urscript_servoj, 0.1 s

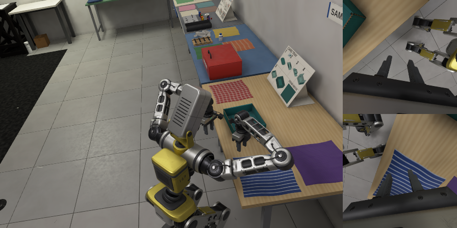R joints 121 55 -91 128 -60 98 -15, 301 -184 922, 0 0 -100, 100 0 0, 42. L joints 129 26 -99 117 -55 83 -4, 301 49 922, 0 0 -100, -100 0 0, 42. Torso joints 228. Base. Camera -613 -805 2006, 49 64 -59, 71 -69 -15
servoj([2.1171, 0.9565, -1.5802, 2.2284, -1.0495, 1.7144, -0.2586]) # right
rq_move(158) # right
servoj([2.2541, 0.4538, -1.7220, 2.0464, -0.9525, 1.4488, -0.0683]) # left
rq_move(158) # left
set_torso([0.228])
set_base([0.000, 0.000, 0.0000])

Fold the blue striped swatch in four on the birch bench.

servoj([2.2545, 0.4536, -1.7217, 2.0470, -0.9529, 1.4481, -0.0673]) # left
set_base([0.007, -0.001, -0.1268])
